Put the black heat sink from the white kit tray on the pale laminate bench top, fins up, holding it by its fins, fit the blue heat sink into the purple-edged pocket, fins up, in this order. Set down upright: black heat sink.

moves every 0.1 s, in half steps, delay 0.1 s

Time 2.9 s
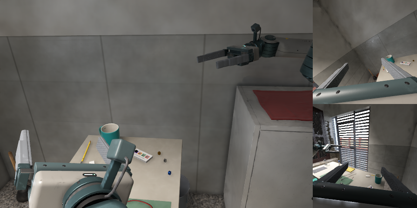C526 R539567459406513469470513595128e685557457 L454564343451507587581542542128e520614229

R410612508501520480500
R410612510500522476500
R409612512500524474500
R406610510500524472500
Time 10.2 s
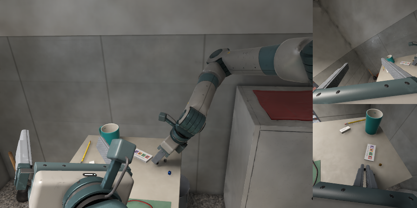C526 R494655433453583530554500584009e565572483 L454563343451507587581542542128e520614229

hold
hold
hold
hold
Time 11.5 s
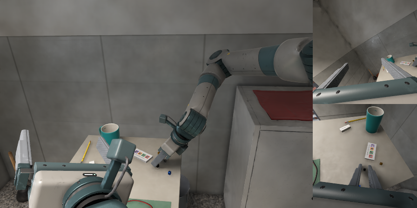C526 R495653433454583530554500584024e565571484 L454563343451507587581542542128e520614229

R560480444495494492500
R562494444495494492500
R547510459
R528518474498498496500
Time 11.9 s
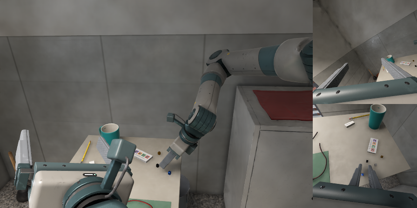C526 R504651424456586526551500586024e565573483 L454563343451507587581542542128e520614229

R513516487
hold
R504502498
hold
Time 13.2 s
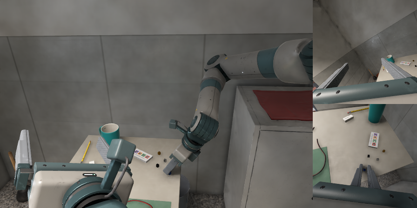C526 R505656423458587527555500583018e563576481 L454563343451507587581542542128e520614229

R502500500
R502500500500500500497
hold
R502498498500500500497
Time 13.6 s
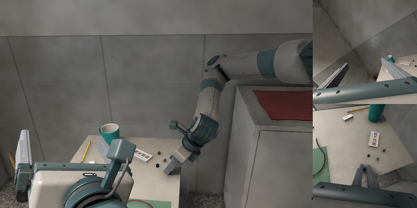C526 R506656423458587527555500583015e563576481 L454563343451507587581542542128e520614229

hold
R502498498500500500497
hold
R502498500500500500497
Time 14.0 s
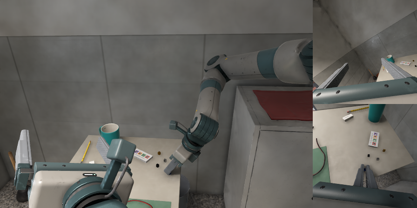C526 R506656423458587527555500583009e563577481 L454563343451507587581542542128e520614229

hold
R502494500e494494498
R500480500e492486501
R496466502
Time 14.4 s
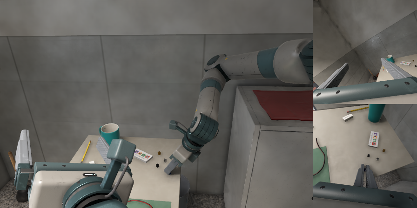C526 R506656423458587527555500583008e563576481 L454563343451507587581542542128e520614229

R477460522500502500500
R455462543
R430474567500504500500
R415484582500504500500
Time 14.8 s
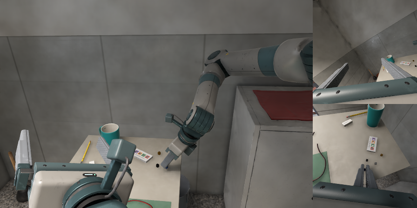C526 R498650430459587528556500583008e564570483 L454563343451507587581542542128e520614229

R408492588500506502500
R406496590
R406496590500506502500
R410498588
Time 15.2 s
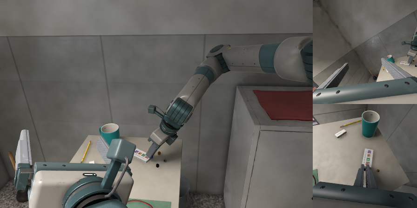C526 R484650443460587529558500581008e565566485 L454563343451507587581542542128e520614229

R419500577500504500500
R432504563
R457512541500502502500
R477520522
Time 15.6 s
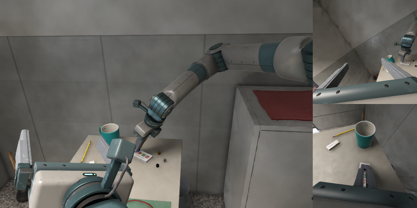C526 R473651454460587529560500580008e563565484 L454563343451507587581542542128e520614229

R493516509
R500510500
hold
R502500498502500500500
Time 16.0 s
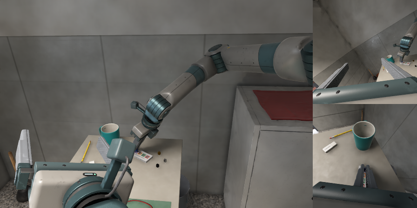C526 R472653456460587530560500580008e563566484 L454563343451507587581542542128e520614229

hold
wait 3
R502498498
R502500498
R502502498
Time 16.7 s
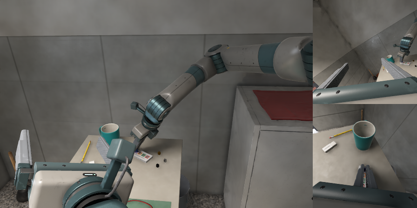C526 R471654456460586530560500580008e562566484 L454563343451507587581542542128e520614229

R502504498
R502504498
R502504498
hold
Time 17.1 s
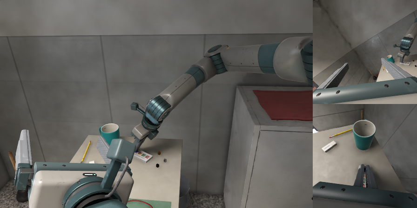C526 R472655456460586530560500580008e562567483 L454563343451507587581542542128e520614229

hold
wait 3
R502500498
hold
R502502498500500500516
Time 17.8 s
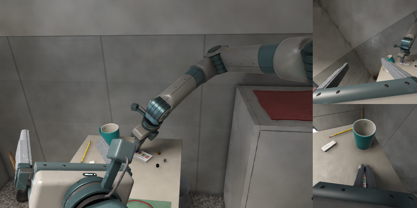C526 R472655455460586530560500580008e562567483 L454563343451507587581542542128e520614229

hold
hold
R502498500
R502494500e496492500
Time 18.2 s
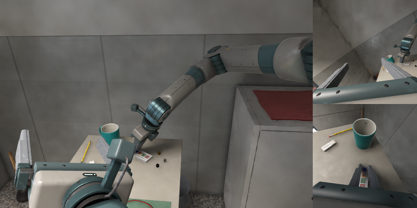C526 R472656455460587530560500580024e562567483 L454563343451507587581542542128e520614229

R502480500
R504460496500500500507
R517436487
R532418476500500500509
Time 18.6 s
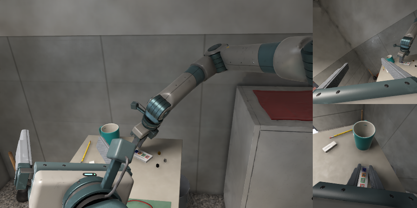C526 R473649455460587530560500580040e563564484 L454563343451507587581542542128e520614229

R546406465
R552406461500500500504
R550420463
R540436471
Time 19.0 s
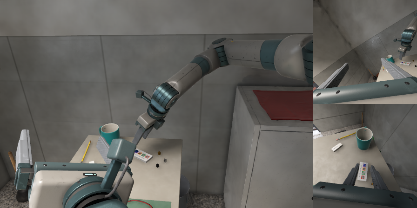C526 R479637450460586530560500580044e566559487 L454563343451507587581542542128e520614229

R527460480
hold
R508492495
hold
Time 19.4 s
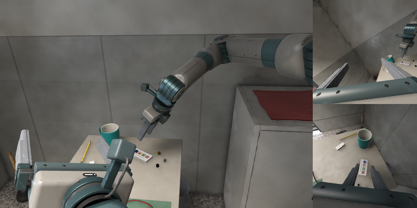C526 R483632447460587530560500580044e567558487 L454563343451507587581542542128e520614229

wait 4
R502496496
hold
hold
R502498498
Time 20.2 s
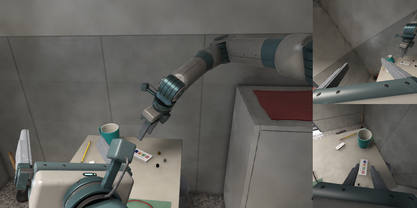C526 R483632447460587530560500580044e567558487 L454563343451507587581542542128e520614229

hold
hold
hold
hold
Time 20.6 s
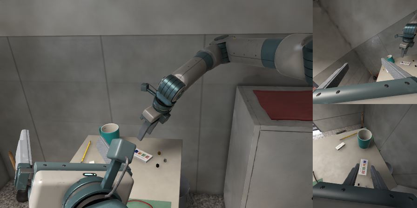C526 R483632447460587530560500580044e567558487 L454563343451507587581542542128e520614229

hold
hold
hold
hold
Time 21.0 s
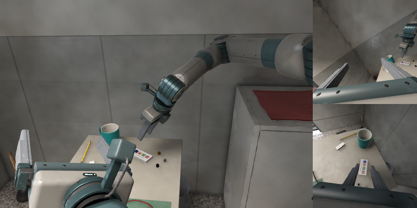C526 R483632447460587530560500580044e567558487 L454563343451507587581542542128e520614229

done
